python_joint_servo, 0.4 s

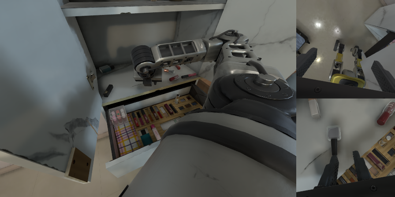R joints 86 80 -89 136 -124 106 -71, 350 -393 1009, 25 -53 -81, -85 -52 8, 30. L joints 138 36 -101 89 -50 107 -119, 385 165 1270, 0 -2 -100, 9 -100 2, 110. Torso joints 438. Base. Head -50 45. Camera 92 -62 1314, 45 -54 -71, -77 -64 0
right.servo_j([1.497, 1.393, -1.551, 2.377, -2.168, 1.858, -1.236])
right.gripper.move(0.030)
left.servo_j([2.415, 0.634, -1.768, 1.560, -0.877, 1.872, -2.082])
left.gripper.move(0.110)
torso.move(0.438)
base.move(0.000, 0.000, 0.000)
head.move(-0.874, 0.785)

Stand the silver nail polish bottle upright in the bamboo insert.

right.servo_j([1.528, 1.311, -1.657, 2.265, -2.352, 1.867, -1.113])
left.servo_j([2.415, 0.635, -1.768, 1.561, -0.877, 1.871, -2.082])
head.move(-0.872, 0.785)
